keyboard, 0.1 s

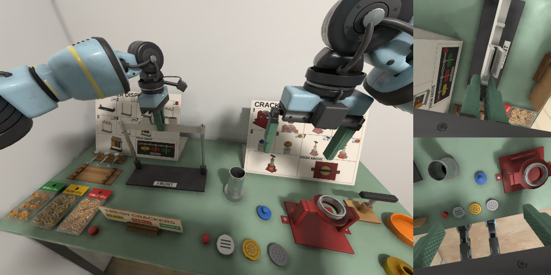R 187 198 231, 0 100 0, 99 0 -17, 110. L -153 263 426, 1 100 0, -11 0 -99, 7. Base. Camera 492, 0 59 81, 100 0 0

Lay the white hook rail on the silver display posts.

L> f1 x7
